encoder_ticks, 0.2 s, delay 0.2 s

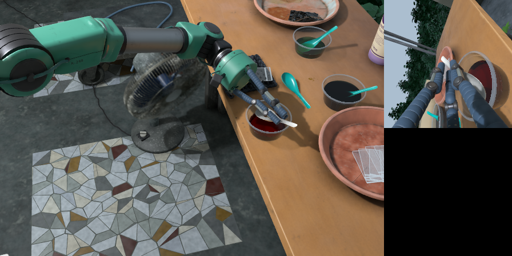R joints -24 100 -1 16 100 -84 144, 1084 157 83, 42 -88 -21, -83 -28 -49, 15. Torso joints 157. Camera 700 -502 841, 16 65 -74, 97 -24 0
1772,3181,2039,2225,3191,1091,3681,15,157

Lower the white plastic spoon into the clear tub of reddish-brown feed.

1772,3218,2005,2213,3186,1088,3674,9,157
